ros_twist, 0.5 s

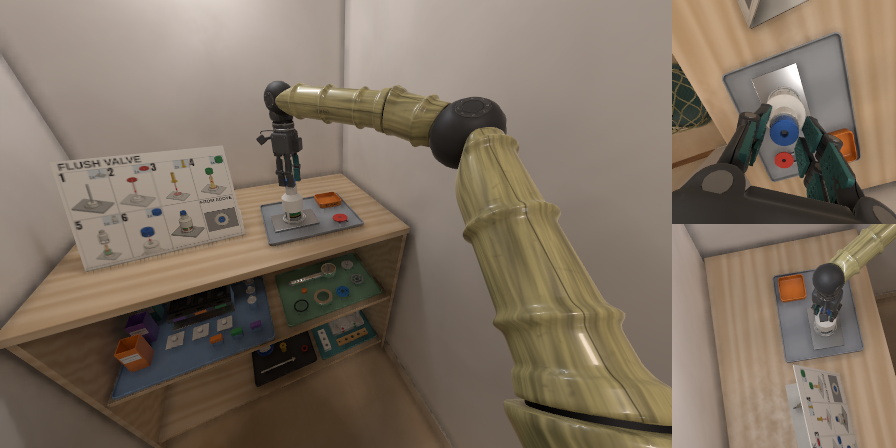R 855 90 172, 0 0 -100, 95 -31 0, 43. Base. Camera 139 -7 450, 84 -7 -54, -8 -100 0

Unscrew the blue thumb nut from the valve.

twist: {linear: {x: 0.000, y: 0.001, z: 0.000}, angular: {x: 0.00, y: -0.01, z: -1.97}}
gripper: {position: 0.043}
cmd_vel: {linear: {x: 0.000, y: 0.000}, angular: {z: 0.000}}
